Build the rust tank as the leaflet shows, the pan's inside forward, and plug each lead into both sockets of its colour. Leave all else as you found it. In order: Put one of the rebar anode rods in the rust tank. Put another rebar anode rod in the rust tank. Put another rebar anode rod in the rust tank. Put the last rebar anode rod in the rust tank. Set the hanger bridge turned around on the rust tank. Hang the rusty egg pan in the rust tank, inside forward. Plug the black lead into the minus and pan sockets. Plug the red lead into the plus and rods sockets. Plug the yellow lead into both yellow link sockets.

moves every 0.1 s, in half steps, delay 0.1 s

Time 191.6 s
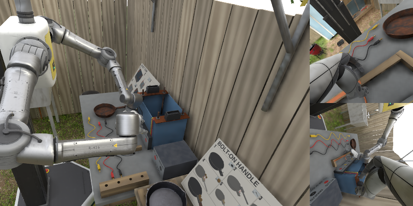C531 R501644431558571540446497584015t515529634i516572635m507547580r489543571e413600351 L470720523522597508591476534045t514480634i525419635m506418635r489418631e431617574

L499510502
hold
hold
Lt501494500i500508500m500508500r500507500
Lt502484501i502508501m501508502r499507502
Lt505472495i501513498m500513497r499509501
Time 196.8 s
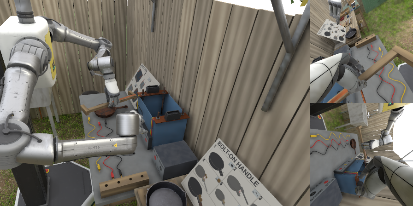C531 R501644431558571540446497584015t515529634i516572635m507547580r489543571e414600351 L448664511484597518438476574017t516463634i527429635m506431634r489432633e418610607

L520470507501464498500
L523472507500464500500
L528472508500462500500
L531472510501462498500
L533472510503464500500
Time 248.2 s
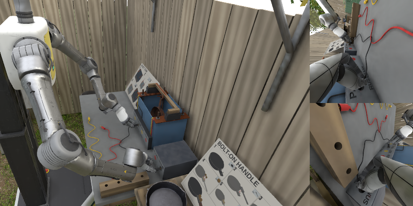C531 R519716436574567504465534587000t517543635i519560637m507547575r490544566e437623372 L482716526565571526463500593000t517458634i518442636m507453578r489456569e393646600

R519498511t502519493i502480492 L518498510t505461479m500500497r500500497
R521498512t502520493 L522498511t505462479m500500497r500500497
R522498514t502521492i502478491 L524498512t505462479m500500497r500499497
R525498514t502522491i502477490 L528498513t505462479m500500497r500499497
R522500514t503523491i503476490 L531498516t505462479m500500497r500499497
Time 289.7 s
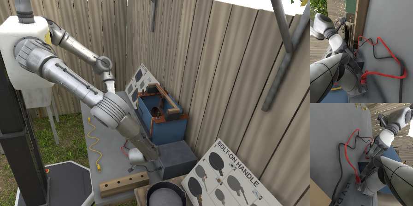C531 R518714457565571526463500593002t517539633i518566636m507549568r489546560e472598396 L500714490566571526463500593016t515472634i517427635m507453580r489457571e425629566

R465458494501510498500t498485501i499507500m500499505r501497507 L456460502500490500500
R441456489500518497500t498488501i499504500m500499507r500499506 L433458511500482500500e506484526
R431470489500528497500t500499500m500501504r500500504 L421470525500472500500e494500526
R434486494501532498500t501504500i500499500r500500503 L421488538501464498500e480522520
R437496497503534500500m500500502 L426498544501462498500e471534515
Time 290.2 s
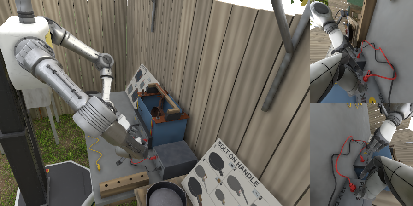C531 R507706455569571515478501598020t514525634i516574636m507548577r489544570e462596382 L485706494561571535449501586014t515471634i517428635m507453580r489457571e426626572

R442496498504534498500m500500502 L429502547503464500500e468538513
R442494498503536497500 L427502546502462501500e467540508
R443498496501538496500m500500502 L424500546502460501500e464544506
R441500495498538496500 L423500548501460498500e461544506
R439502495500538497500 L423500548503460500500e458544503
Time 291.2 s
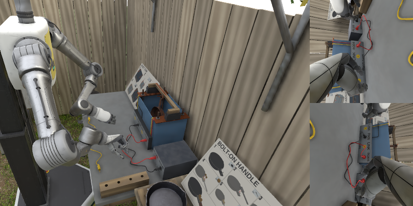C531 R477705450563571469543500590015t515529634i517573636m507547580r489543571e434621369 L445705520524572566406500534014t515471634i517428635m507453580r489457571e405646580

R440500496500540497500 L423500548503460500500e408562501
R440498496500540497500 L423500548503460500500e367578492
R442498498498540499500 L423500548501460498500e332584478
R442498498498538499500 L422500552503460500500e324572466
R442498498497538497500 L421502553504462498500e339552458
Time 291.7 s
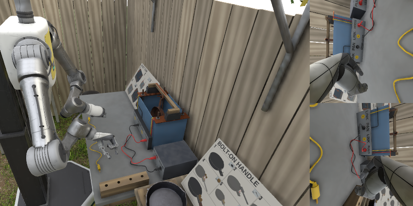C531 R462705448549572450571500570015t515529634i517573636m507547580r489543571e423636373 L425705532499572569400500499014t515471634i517428635m507453580r489457571e376663580

R443500496498540499500 L422504552504462498500e359532456
R443508496498540499500 L425508552503462500500e376520458
R449526499498536499500 L436526545503466500500e392510458
R456544499498530499500e442548537 L446548536504474498500e407506455
R472548500498518499500e441536529 L466552521504484498500e433502459
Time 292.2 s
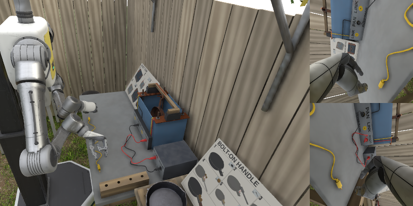C531 R447709446530571437590500543015t515529634i517573636m507547580r489543571e410650382 L406709545476572565406499467014t515471634i517428635m507453580r489457571e340671570

R487540500498508499500e462522517 L482544509503494500500e456502465
R494522500 L493526502e477500478
hold
R499500502 L499502502
hold
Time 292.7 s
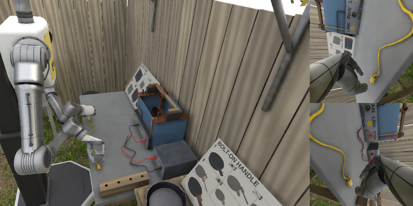C531 R444716446526571434593500537015t515529634i517573636m507547580r489543571e402655386 L403716547473571565407500462014t515471634i517428635m507453580r489457571e330672563

hold
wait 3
L498500499
hold
hold
L497498500
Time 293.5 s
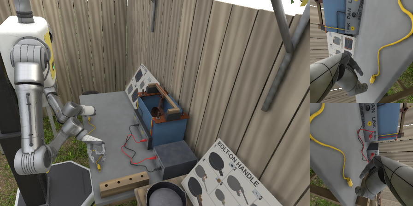C531 R444716446526571434593500538015t515529634i517573636m507547580r489543571e402655386 L403716547473571565407500462014t515471634i517428635m507453580r489457571e330672563

hold
L496500502
R500510497 L496512505e488500492
R501524493 L495524509e479498482
R501532490 L495530512e473498477
R501534493 L495534509e474498475
R500530497 L496530505e484500481
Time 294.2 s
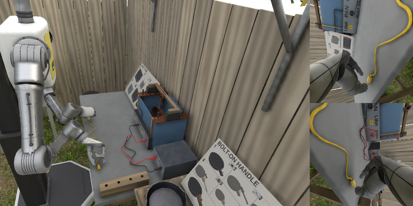C531 R445721444527570434593500537015t515529634i517573636m507547580r489543571e402655386 L403721548473571565407500462014t515471634i517428635m507453580r489457571e326671560

R498524499 L496524502
R497514500 L497514503
hold
R499500502500502500500
R499500502
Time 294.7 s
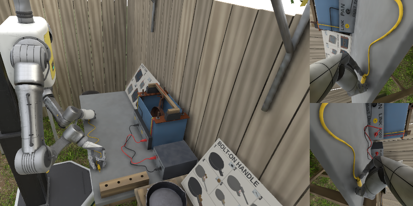C531 R445726444527570434593500537015t515529634i516573636m507547580r489543571e402656387 L402726549473571566407500462014t515471634i516428635m507453580r489457571e324671557

hold
Rt500501500i500498500 Li500501500
Rt501505500i501495500 Lt500496500i500504500
hold
Rt501504500i501493500 Lt501496500i501505500
Rt501504500i501493499 L497502500t501496500i501506500
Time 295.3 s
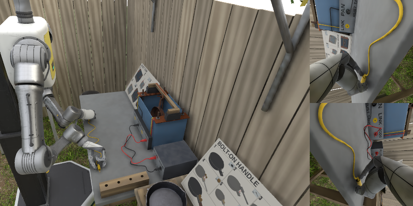C531 R445726444526570434593500537011t516532634i516571636m507547580r489543571e401656388 L402726549474571566407500462011t515469634i516429636m507453580r489457571e324672557

Ri501492499 Lt501496500i501506500
Rt500504500i501492499 Lt501496500i501508499
Rt501504500 Lt500496500i501509499
Rt501504500i501493500 Lt501496500i502509499
Rt501505500i501493500 Lt501495500i501508499
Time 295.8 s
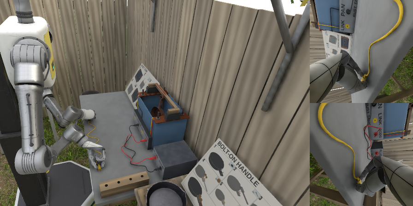C531 R445726444526570434593500537004t516537634i517565636m507548580r489543571e401656388 L402726549474571566407501462005t516465634i516433636m507453580r489457571e324672557

Rt501506498i502491497 Lt501495500i501510499
Rt502521492i504477490m500500497r500501498 Lt500499500i501509499
Rt504535483i507464480r500500497 Lt501486495i503517494m500500499r500500499
Rt505538480i509461477m500500497r500500497 Lt503471487i506531485m500500497r500500497
R497500500t505539480i509461477m500500497r500500497 L496502502t505459478i509541475m500500496
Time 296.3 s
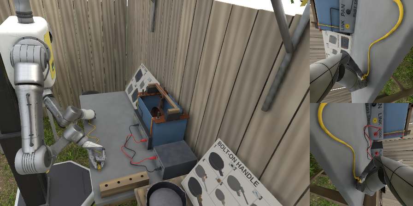C531 R445726444526570434593499537000t517539634i517562636m507548578r489544569e401656388 L402726548474571566407500462001t516463635i517437637m507453580r489457571e325672557

R497486500t505538480m500500497r500500497 L496488502t505462480r500500497
R499466502502498501500t505538480m500500497r500500497 L497468500t505462480i509542475m500500497r500500497
R502440510500492500500t504532485i507466482m500500497r500501497 L507442501500506500500t504468485i508537481m500500497r500500497
R507424519500486500500t502524490i505473488m500500497r500501497e523482483 L517426499500516500500t502476490i505530487m500500497r500499497e495496509
R517436533500476500500t502520493i504478491m500500497r500501497e536482489 L532438496500526500500t502480493i505525490m500500497r500499497e496498507
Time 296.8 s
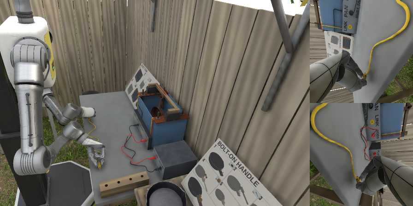C531 R445719445528571435592500539000t517540634i517562636m507548573r489544564e402655385 L403719548475571566407500464000t517460634i517437636m507453575r489457566e323671558

R522462545500468500500t502524490i505474488m500500497r500501497e544484495 L544462495500532500500t502476490i505529487m500500497r500499497e506498518
R527482549498462499500t503528488i506470486m500500497 L549482495500538500500t503472488i506532485m500500497r500499497
R527492552498462499500t504532485i507467483m500500497r500501499 L549492495500540500500t504467485i507535482m500500497
R525498550500462500500t504535483i507464480m500501498r500501499 L549496495501538498500t504464483i507539479m500500497r500499498
R525500550502460501500t505538480i509461477 L548498496500538497500t505461479i508542475m500499498r500499499
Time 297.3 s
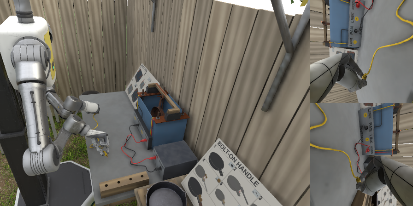C531 R452709456545570445577500564000t517539634i517562636m507548569r489546561e413651384 L415710547495571570400499493000t517460634i517438637m507453570r489455561e326671565

R527500549502460501500t505538480 L548500496498540499500t505461480m500499498r500499499
R528498547500460500500t505538480i508461477e555474500 L548500496498540499500t505462480e534490563
R527498549502460501500t505538480e557472501 L549498495498540499500t505462480
R528498550502462501500t505538480e556472503 L551498496497540500500t505462480
R527498549502462501500t504537480e551472504 L549500497497540500500t505462480
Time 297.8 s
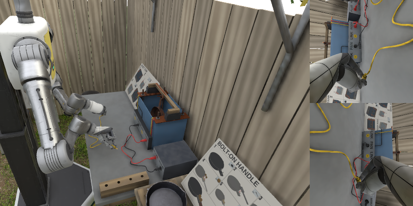C531 R460709470562570464550501587000t517540634i517562636m507549568r489546560e426645384 L430709545520570568404500528000t517460634i518438637m507451568r489454560e334669579

R528498547502460501500t504537480e551470504 L548500499498538499500t505462480
R528498547502460501500t504537481e553468506 L549498497498538499500t505462480
R530500549502460501500t504537481e552468510 L551498496497540500500t505462480
R530500549502460501500t504537481e551468511 L551498499499540502500t505462480
R530498549502460501500t504537481e549468513 L550498500500540500500t505462480
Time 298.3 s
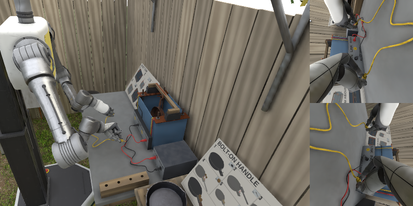C531 R468709484570570487517501599000t517540634i517562636m507549568r489546560e439638387 L444709544542570557420500559000t517460634i518438637m507451568r489454560e345664594

R531498547502460501500t504537481e548468517 L551498499497540500500t505462480
R531498547502460501500t504537481 L551498499497540500500t505462480
R532498548502462501500t504537481 L552500500497540500500t505462480
R535500548500462503500t504537481 L554502501497538500500t505462480
R542508546500468503500t504537481 L559510508497532500500t505462480
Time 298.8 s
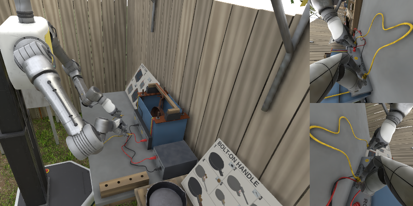C531 R477709498570570513482500598000t517540634i517562636m507549568r489546560e450631391 L459709542560570539446500584000t517460634i518438637m507451568r489454560e360654607

R548518543502474501500t504537481 L559520511499526502500t505462480
R542524531500484500500t505539480i508460477 L549522513499516502500t505462480
R531520516t505539480 L535520511t505462480
R515510507t505539480 L518512507t505462480
R503502503t505536482i508461479 Lt504468485i507537481
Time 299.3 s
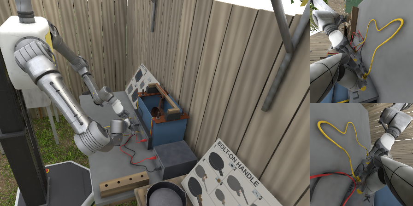C531 R488714508566570526463501593000t517540634i517562636m507549568r489546560e453634398 L473714544565571527462500593000t517460634i518438637m507451568r489454560e372649610

Rt503529487i506468485m500500499r500501499 Lt503475490i505529486m500499499r500499499
Rt502521492i504476490m500500498 Lt502482494i503522491
Rt502519494i504478492m500500499 Lt502482494
Rt502519493 Lt503480493
Rt502520493i502478491m500500501r500500501
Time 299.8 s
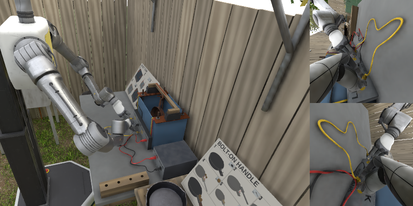C531 R488714508566570526463500593000t517539634i519562636m507549566r489547559e453635399 L474715544565571526462500593001t516462635i517438636m507450567r489453559e372649609

Rt502521493 L497498500500502500500
R503500500500502500500t502520493 L500498503500504500500
R507500501t502521492 L505500507500508500500
R509498502500502500500t502521492r500499500 L506500508
R507498504t502521492 L508500506
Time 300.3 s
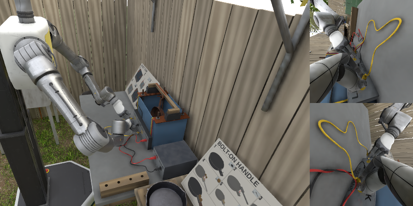C531 R489715508566571525464500593001t516538635i517562636m507549567r489547560e453635399 L474715545566571524465500594001t516462635i517438636m507450567r489453559e373648610

R507498504t502521492 L507498504
R507498504t502521493 L507496504t503480493m500501501r500501501
Rt502521493
Rt502521492 L502498501
R500498500t502521492
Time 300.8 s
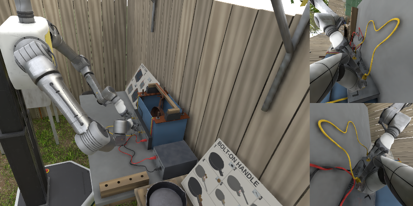C531 R491715509566571525464500593001t516538635i517562636m507549567r489546560e454635400 L477715546566571524466500594001t516462635i517438636m507451567r489453560e375647611

Rt502521492
Rt502521492
Rt503525490i505475489
Rt504531487i506469485
R503498503t504534484i507466482 L502500501
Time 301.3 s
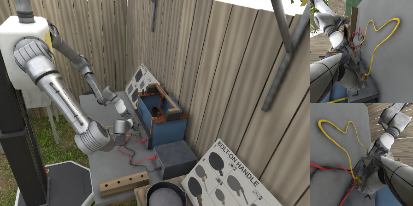C531 R492715509566571525464500593001t517539635i517562636m507549567r489546560e454635400 L477715546566571524466500594001t516462635i517438636m507451568r489454560e375647611

R507498504t505538481i508462479 L506500502
R509498505t506541479i509460477 L510498503t503477491i504523490
R512498505t505541479 L512498505t504474489i505527488
R512498505t505540479i508459476 Lt504470487i504531485
Rt505540479i509459476 Lt505467485i502534482
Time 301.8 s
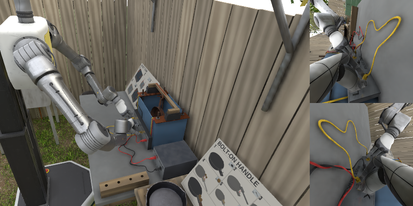C531 R493715509566571525464500593000t517539634i517562636m507549567r489546560e454635401 L478715546566571524466500594000t517461634i520438636m507451568r489454560e376647610

Rt505540479 Lt506463482i506537479
Rt505540479 Lt507460479i508540477
Rt505540479 L502500501t507460479
R506498502t505540479 L505500504t507460479
R507498504t505540479 L509498505t507461479
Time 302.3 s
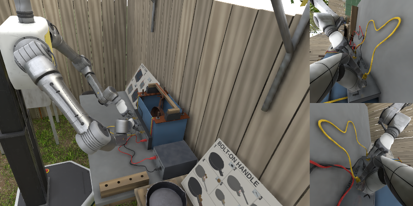C531 R493715509566571525464500593000t517540634i517562636m507549567r489546560e454635401 L479715546566571524466500594000t517461634i517438636m507451568r489454560e376647610

R507498504t505540479 Lt507461480
Rt505540479 Lt507461480
Rt505540479 Lt507461480
Rt505540479 Lt507461480
Rt504533485i507466483 Lt505468485i507533483
Rt501513496i502486495 L505500504t502487496i502514495
Rt500499500i500501500 Lt500501500i500499500
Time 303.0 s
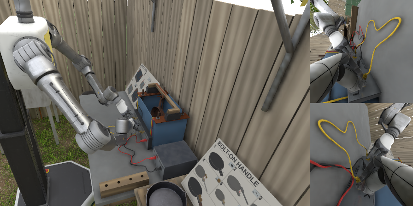C531 R493715510566571525464500593000t517539634i517562636m507549567r489546560e454635402 L479715546566571524466500594000t517461634i517438636m507451568r489454560e377646610

R504498501 L503500503
Ri500501500 Li500499500
R497500500t500500499 L499500502t500500499
Rt500498499i500502499 L496498499t500502499i500498499
R491498498t499495500i499505499m500500502r500499503 L490498497t499505500i499494499m500500502r500501503
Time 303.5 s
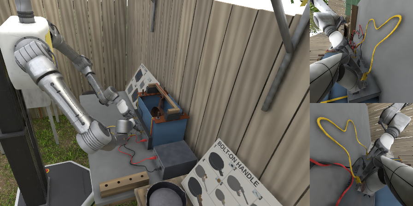C531 R494715510566571525464500593003t516537635i517565637m507549567r489546560e454635402 L480715547566571524466500594003t516463634i517436637m507451568r489454560e377647610

R488498495t499493500i499507499m500498507r500498506 L487498494500498500500t499507500i499493499m500499504r500502506
R484498494t499496500i499504499m500499505r500497507 L484498494500496500500t499504501i499496500m500501505r500503507
R481498492500498500500t500499500i500501500m499499507r500498507 L480500493501496498500t500501500m500502508r500502507
R481500492i500499500m499501504r500499505 L478500495501496498500t500499500i500501500r500501505
R482500493m499501504 L481498494500496500500i500502500m500499504
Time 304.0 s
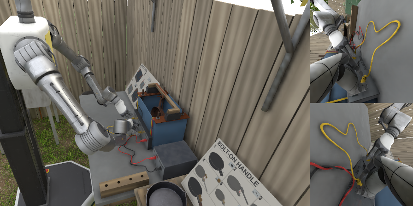C531 R491715509566571525464500593012t515531634i516570635m507548574r489543567e453635400 L477715546566571525464500593012t515469634i516429636m507453573r489457568e374648610

R488498495m500500502r500500502 L488500495t500499500m500500502r500500502
Ri500499500m500500502 L494500498m500500502
Rm500500502
Rm500500502 Lm500500502
hold
Rm500499501
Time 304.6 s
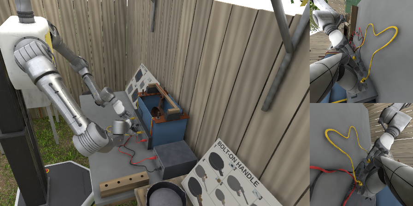C531 R489715507566571526464500593010t515532634i516569635m507548579r489543571e452635398 L474715545565571526463500593010t516468634i516431636m507453580r489457571e372649609

Rt500501500i500499500 Lt500499500i500503500
R497498503t501505500i501495500 Lt501495500i501506500
Li501506500
R497500503t501504500i500495500 Lt501495500i501507500
Rt501504500i500495500 Lt501496500i501506500
R497498500t501504500i500495500 Lt501496500i501507500
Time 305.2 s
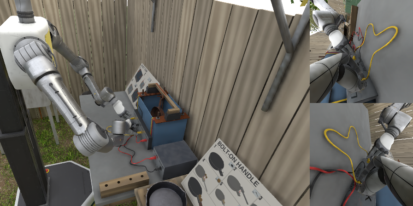C531 R489715508566571526464500593002t516537634i517564636m507547580r489543571e452635399 L474715545565571526463500593001t516462634i517438636m507453580r489457571e372649609

Rt501504500i501495500 Lt501496500i500501499
Rt501504500i501494500 L499500502t501495500
Rt500501500i500498500 Lt501492497i502512496m500500499r500500499
R502498501t501509498i501490497m500500499r500500499 L502498501t501493497m500500498r500499498
R506498502t501511497i501489496m500500498r500501498 L505498504t501494497m500500497
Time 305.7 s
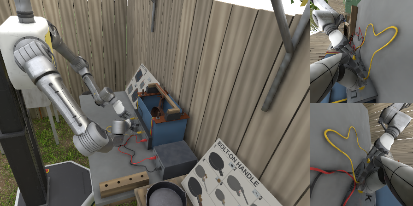C531 R489715508566571526464500593000t517539635i517560637m507547580r489543571e452635399 L474715545565571526463500593000t517459634i518440636m507453580r489457571e372649609

R509498505t501510497m500500497 L508500506t501492497i502512496r500499498
R512498505t501509497r500501498 L509500508t501490497i501512496m500500498r500500498
R513498506t501509497 L513500509t501491498i501510497m500500498r500500498
R518498507t501509497r500500499 L515500510t501493498i501509497
R520498507t501509497 L518500513
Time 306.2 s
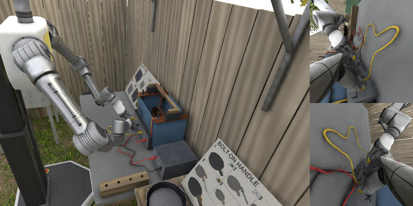C531 R489715508566571526463500593000t517540635i517559636m507547577r489544568e453635400 L475715545565571526463500593000t517461634i518443636m507453576r489456568e373649609

R520500507 L521500512
R518500507
hold
hold
Rt501509498i501492497 Lt501493498m500500501
R513496503t500504499i501498499 L511498509t500498499i500502499m500500502r500500501
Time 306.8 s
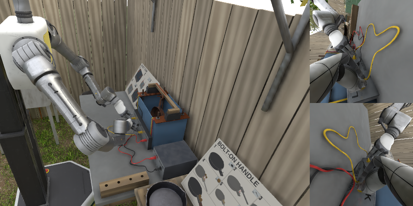C531 R490715509565571526463500593000t517540634i518558636m507547577r489544568e453635400 L476715545565571526463500593000t517461634i518443636m507453576r489456567e374648609

Rt498492500i499511500m500500502r500499502 Lt498509500i498489500m500500503r500500503
R512496505t497483500i499520500r500499503 L511498509t497517500i498479500m499500504r500501504
Rt497481500i498521500m500500502 L508496509t497518500i498477499
R497496500i499514499m500500502 L497494500i499484499
R487484494i499505500e512484495 L487484494t499504500i499494500e501494508
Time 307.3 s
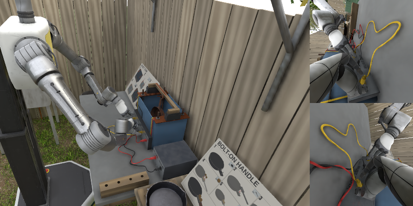C531 R493715510566571526464500593023t514524634i516578636m507547579r489543571e454635401 L478715547565571526462500593023t514477634i517422635m506453580r489457571e375648609

R478470492t500499500e521470491 L478472492i500499500e500488516
R468454491i500499500e529454488 L465454492e495478527
R457440489e534440484 L454438490e490470536
R442428491e534434484 L441428495i500501500e484466544
R433422493e532438487 L433422498e477462546
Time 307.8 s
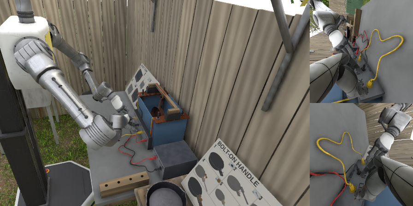C531 R485704507566571526464500593026t514521634i516580635m507547580r489543571e460625397 L470704544565571526463500593027t514479634i517419635m506453580r489457571e373644615

R429420495e526444491 L428420499e474462546
R430420496e522454493 L429420500e475462542
R433424496e517462496 L433424501e476466537
R440432496e513470498 L441432502e477470530
R454448498e508480499 L455448501e485476521
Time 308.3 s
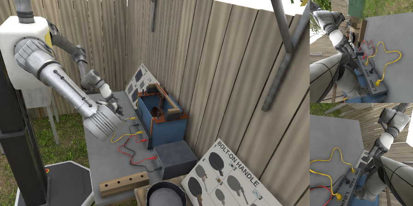C531 R467683506566571526464500593026t514521634i516580635m507547580r489543571e466612394 L452683544565571526463500593027t514479634i517419635m506453580r489457571e366634626

R473466498e506488500 L469466500e491484513
R486484498 L484484500e498492506
Le500498503
hold
hold
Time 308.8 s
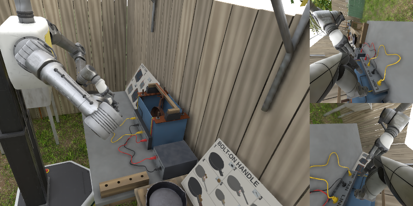C531 R462677505566571525464500593026t514521634i516580635m507547580r489543571e467609394 L446677545565571526463500593027t514479634i517419635m506453580r489457571e363631630

hold
hold
hold
hold
hold
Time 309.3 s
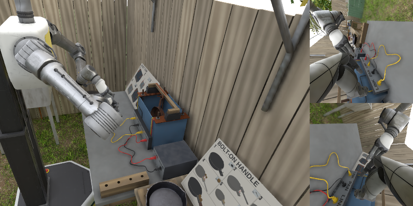C531 R462677505566571526464500593026t514521634i516580635m507547580r489543571e467609394 L446677545565571526463500593027t514479634i517419635m506453580r489457571e363631630

hold
hold
hold
hold
hold
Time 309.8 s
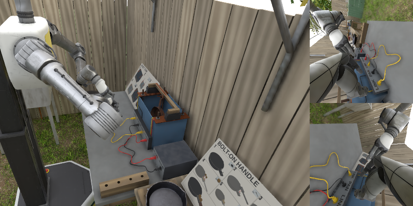C531 R462677505566571526464500593026t514521634i516580635m507547580r489543571e467609394 L446677545565571526463500593027t514479634i517419635m506453580r489457571e363631630

done
